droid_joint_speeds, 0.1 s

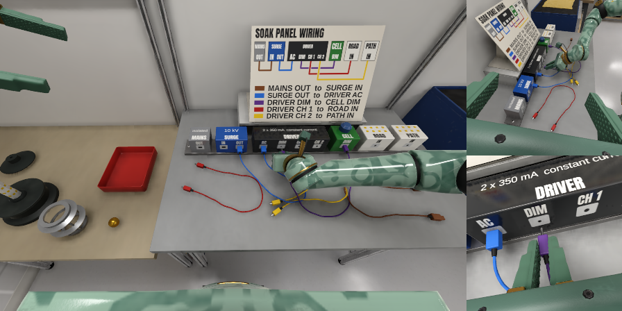R joints 72 40 -108 110 29 -82 -56, 522 -177 55, 78 -3 -62, -2 -100 3, 12. L joints 47 72 -12 106 -73 90 -84, 421 287 432, 23 -89 -39, -96 -16 -22, 110. Torso joints 394. Base. Head 0 52. Camera 123 0 564, 62 0 -79, 0 -100 0

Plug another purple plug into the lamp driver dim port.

[0.01, -0.02, 0.00, -0.08, -0.01, 0.08, -0.04, 1.00, 0.00, 0.00, 0.00, 0.00, 0.00, 0.00, 0.00, 0.00, 0.000, 0.000, 0.000, 0.00, 0.00, 0.00]
